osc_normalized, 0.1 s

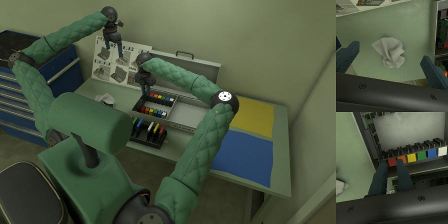R 610 386 997, 1 0 -100, 40 -92 0, 18. L 605 650 1161, 0 0 -100, 0 -100 0, 110. Base. Camera -92 -423 1835, 55 49 -68, 69 -72 3

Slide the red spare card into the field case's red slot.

[-0.040, -0.093, -0.002, 0.000, 0.000, 0.000, 0.67, 0.000, 0.000, 0.000, 0.000, 0.000, 0.000, -1.00, 0.000, 0.000, 0.000]
